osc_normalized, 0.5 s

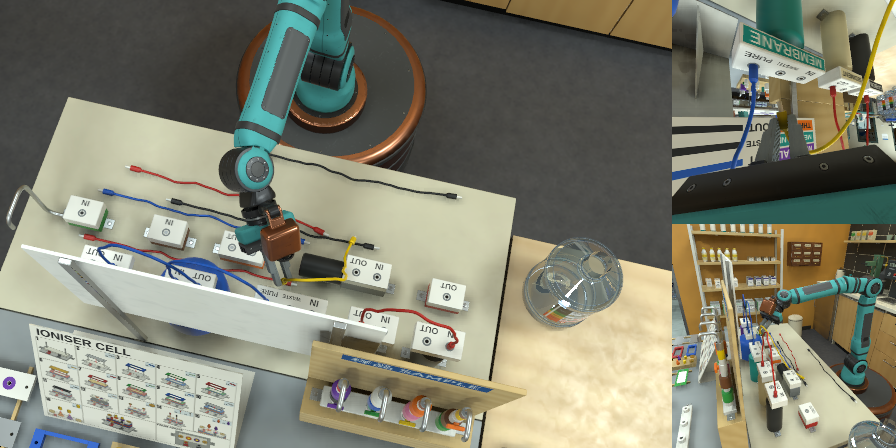R 780 226 1064, 59 62 -52, -78 61 -15, 13. Base. Camera 1116 418 2494, -32 -10 -94, -43 90 5

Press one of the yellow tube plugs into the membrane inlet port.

[0.082, 0.287, -0.219, 0.296, -0.012, 0.028, 1.00, 0.000, 0.000, 0.000]
